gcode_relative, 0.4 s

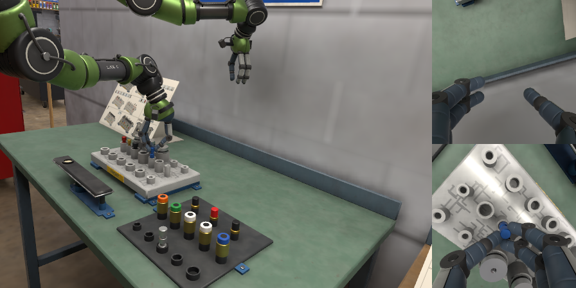R 447 140 103, -13 -7 -99, -98 14 12, 0, tips 0 -10 145, 12 13 147, -12 1 144. L 744 302 312, 0 0 -100, -17 99 0, 53, tips 0 36 146, 12 -34 147, -12 -34 147. Base. Camera 400 -798 440, 24 92 -32, 97 -23 9

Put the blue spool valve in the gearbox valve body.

T1 G91 G1 X-0.4 Y-0.4 Z-9.6 A0.0 B0.0 C0.0 S0.0
T2 G91 G1 X0.0 Y0.0 Z0.0 A0.0 B0.0 C0.0 S53.6
